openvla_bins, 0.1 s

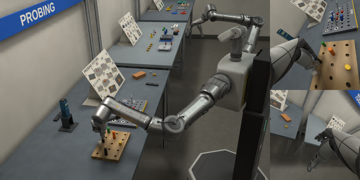R 483 -438 2186, 6 87 48, -81 -24 53, 104, tips 9 -10 133, 25 112 135, 7 113 135, -11 113 131. L -180 250 1492, 5 87 48, 41 42 -81, 3, tips 16 -36 134, 17 -63 135, 7 -47 75, -11 -44 67. Base. Camera 1000, -5 -87 -48

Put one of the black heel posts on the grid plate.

128 128 128 128 128 128 255 128 128 128 128 128 128 128 128 128 128 128 128 129 117 126 128 128 128 0 128 128 128 128 128 128 128 128 127 128 128 127 128 128 128
